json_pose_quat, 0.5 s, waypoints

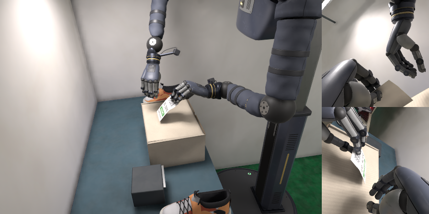R 475 -61 213, 3 0 -100, 23 97 1, 10, tips 15 34 124, 21 59 125, 4 60 125, -13 60 122, -27 62 109. L 396 23 228, 84 10 -53, -52 -6 -85, 0, tips 15 -42 123, 21 -53 125, 4 -53 124, -13 -49 120, -28 -51 109. Base. Camera 440 870 718, 2 -85 -53, -100 3 -8
{"right": {"position": [0.475, -0.061, 0.213], "rotation": [0.016, 0.114, 0.993, 0.002], "gripper": 0.010, "thumb": [0.015, 0.034, 0.124], "index": [0.021, 0.059, 0.125], "middle": [0.004, 0.060, 0.125], "ring": [-0.013, 0.060, 0.122], "little": [-0.027, 0.062, 0.109]}, "left": {"position": [0.396, 0.023, 0.228], "rotation": [0.366, -0.653, 0.579, -0.322], "gripper": 0.000, "thumb": [0.015, -0.042, 0.123], "index": [0.021, -0.053, 0.125], "middle": [0.004, -0.053, 0.124], "ring": [-0.013, -0.049, 0.120], "little": [-0.028, -0.051, 0.109]}, "base": [0.000, 0.000, 0.000]}

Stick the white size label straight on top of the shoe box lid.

{"right": {"rotation": [0.016, 0.113, 0.993, 0.003], "middle": [0.004, 0.059, 0.125], "ring": [-0.013, 0.061, 0.122]}, "left": {"position": [0.404, 0.023, 0.220], "rotation": [0.374, -0.643, 0.591, -0.313], "thumb": [0.015, -0.050, 0.120], "index": [0.020, -0.047, 0.122], "middle": [0.005, -0.048, 0.122]}}
